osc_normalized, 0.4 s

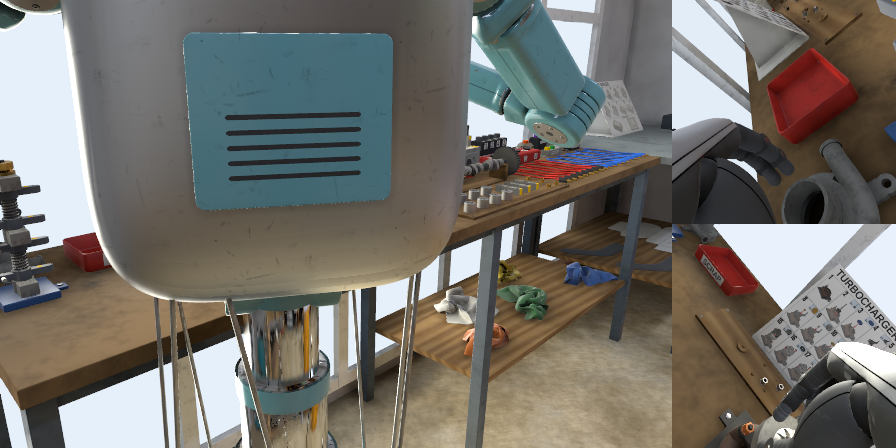R 404 -216 202, 0 0 -100, 72 70 0, 9, tips 15 29 125, 15 64 125, 6 43 74. L 456 498 78, 0 0 -100, -65 76 0, 62, tips 15 -8 124, 24 -85 126, 7 -85 125. Base. Camera -641 68 406, 93 -21 -30, -22 -98 0

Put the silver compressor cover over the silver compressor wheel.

[0.000, 0.000, 0.000, 0.000, 0.000, 0.000, 0.80, 0.000, 0.000, 0.000, 0.000, 0.000, 0.000, 0.000, 0.000, 0.000, 0.005, -0.013, -0.036, 0.000, 0.000, 0.000, -0.29, 0.000, 0.000, 0.000, 0.000, 0.000, 0.000, 0.000, 0.000, 0.000, 0.000, 0.000, 0.000]
